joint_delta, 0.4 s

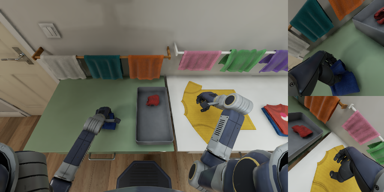R joints 27 9 2 108 20 -85 -31, 443 -324 972, 0 0 -100, 100 9 0, 37, tips 15 21 124, 21 73 125, 4 73 125, -13 73 122, -28 76 109. L joints -59 -21 46 100 -4 -46 29, 430 227 849, 9 1 -100, -99 -11 -9, 33, tips 15 -23 124, 21 -71 125, 4 -71 125, -13 -72 122, -28 -74 109. Torso joints 708. Base. Head 0 55. Camera 105 0 1558, 57 0 -82, 0 -100 0

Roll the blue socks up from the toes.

R500500500500500500500501t500500500i500499500m500500500r500500500l500499500 L583461387495362620636506t501504500i500497500m500498500r500498500l500498500
